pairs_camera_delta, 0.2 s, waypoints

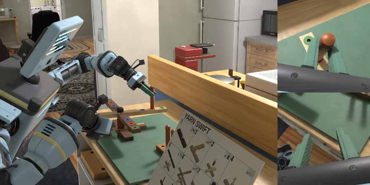R -109 148 1318, 33 41 85, 91 9 -40, 44. L 64 6 1777, 76 64 -6, -30 28 -91, 17. Base. Camera 682, -3 -96 -28

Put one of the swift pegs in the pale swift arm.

R: position x=+0 y=+0 z=+1 | L: position x=+0 y=+0 z=+0 rotation rx=+0.1 ry=-0.4 rz=+0.1 grip=+13 | base forward=+0 left=+0 turn_left=+0.0
